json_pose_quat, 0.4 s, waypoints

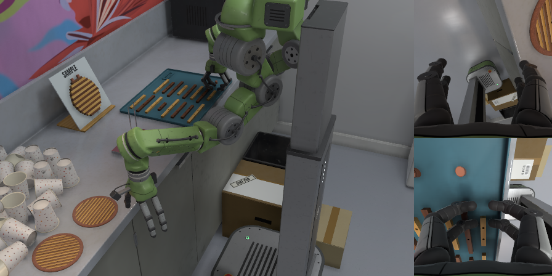R 378 -336 13, 0 0 -100, -100 0 0, 18, tips 18 -17 130, 18 17 130, -18 17 131, -18 -17 130. L 251 517 43, 0 0 -100, 87 -50 0, 126, tips 18 74 147, 18 -74 147, -18 -74 147, -18 74 147. Base. Camera -308 1288 940, 34 -75 -56, -92 -40 -3
{"right": {"position": [0.378, -0.336, 0.013], "rotation": [0.001, 0.708, -0.706, 0.000], "gripper": 0.018, "thumb": [0.018, -0.017, 0.130], "index": [0.018, 0.017, 0.130], "middle": [-0.018, 0.017, 0.131], "ring": [-0.018, -0.017, 0.130]}, "left": {"position": [0.251, 0.517, 0.043], "rotation": [0.001, 0.866, 0.501, -0.001], "gripper": 0.126, "thumb": [0.018, 0.074, 0.147], "index": [0.018, -0.074, 0.147], "middle": [-0.018, -0.074, 0.147], "ring": [-0.018, 0.074, 0.147]}, "base": [0.000, 0.000, 0.000]}

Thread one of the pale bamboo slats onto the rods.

{"right": {"position": [0.379, -0.336, 0.007], "rotation": [0.001, 0.708, -0.706, 0.001], "gripper": 0.017, "thumb": [0.018, -0.016, 0.130], "index": [0.018, 0.015, 0.130], "middle": [-0.018, 0.015, 0.131], "ring": [-0.018, -0.016, 0.130]}}
